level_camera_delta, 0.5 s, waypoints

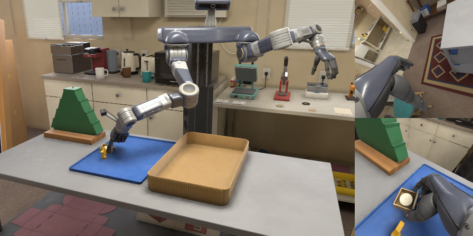R -316 592 1369, -46 89 2, 4 0 100, 40, tips 15 9 124, 15 84 126, 6 43 74, -10 40 66, -21 39 59. L 736 293 1588, 0 100 0, -32 0 95, 96, tips 15 12 123, 21 -106 124, 4 -106 125, -13 -107 122, -28 -104 102. Base. Camera 629, 0 32 95, 100 0 0

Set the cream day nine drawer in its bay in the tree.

R505510500501500512500t500501500i500500500m500500500r500500499l500500500 L500500500500500500500 B500500500
